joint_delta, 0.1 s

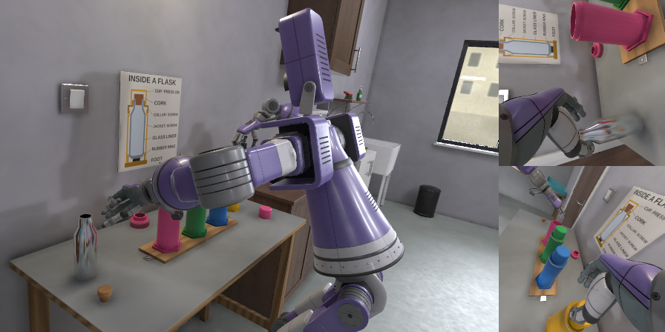R joints 92 73 -48 114 103 -75 -18, 446 -240 296, 0 0 -100, 54 84 0, 47, tips 15 16 124, 24 78 125, 6 78 125, -10 41 66. L joints 98 98 -97 131 8 -40 22, 454 422 181, 48 62 -62, -79 62 0, 48, tips 15 -16 124, 23 -79 125, 6 -79 125, -10 -40 66. Torso joints 433. Base. Camera -240 931 571, 47 -85 -24, -85 -51 13

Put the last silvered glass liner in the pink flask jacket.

R500500500500500500500499t500500500i500500500m500499500r500500499 L507488566458710499401501t500501500i500500500m500500500r500500500 B500500500
